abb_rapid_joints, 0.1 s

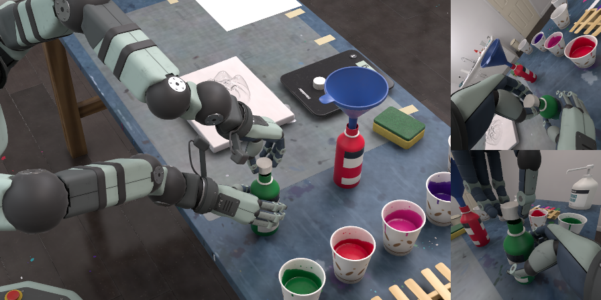R joints 103 0 57 83 26 38 32, 629 131 82, 35 74 -58, 90 -43 0, 63, tips 13 3 104, 17 79 106, 4 78 106, -10 76 102. L joints 129 -11 30 65 63 -28 23, 629 134 170, 0 0 -100, -68 -74 0, 22, tips 12 -20 104, 18 -54 105, 3 -54 105, -10 -49 102. Torso joints 654. Camera 849 -787 1104, -22 69 -69, 96 27 -3
T_ROB_R: MoveAbsJ [103.3,0.0,57.0,82.6,26.1,37.8,31.6], vmax, fine, tool0;
T_ROB_R: g_MoveTo 63.2;
T_ROB_R: Set_thumb [12.8,3.0,104.5];
T_ROB_R: Set_index [17.3,79.1,105.8];
T_ROB_R: Set_middle [3.6,78.5,105.6];
T_ROB_R: Set_ring [-10.4,76.4,102.1];
T_ROB_L: MoveAbsJ [129.3,-11.4,29.8,65.1,63.2,-28.2,23.1], vmax, fine, tool0;
T_ROB_L: g_MoveTo 21.7;
T_ROB_L: Set_thumb [11.9,-19.7,104.4];
T_ROB_L: Set_index [17.7,-54.3,105.5];
T_ROB_L: Set_middle [3.2,-53.7,105.4];
T_ROB_L: Set_ring [-10.2,-49.0,102.0];
Set_torso [653.6];

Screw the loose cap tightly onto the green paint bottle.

T_ROB_R: MoveAbsJ [103.1,-0.4,57.0,81.8,26.0,37.6,31.5], vmax, fine, tool0;
T_ROB_R: g_MoveTo 55.8;
T_ROB_R: Set_thumb [12.8,8.0,104.5];
T_ROB_R: Set_index [17.3,76.1,105.8];
T_ROB_R: Set_middle [3.6,73.5,105.6];
T_ROB_R: Set_ring [-10.4,71.4,102.1];
T_ROB_L: MoveAbsJ [129.2,-11.4,29.8,65.0,63.2,-28.2,23.1], vmax, fine, tool0;
T_ROB_L: g_MoveTo 6.7;
T_ROB_L: Set_thumb [12.7,-33.5,101.0];
T_ROB_L: Set_index [17.1,-44.9,103.3];
T_ROB_L: Set_middle [3.5,-49.0,103.8];
T_ROB_L: Set_ring [-10.3,-49.1,102.0];
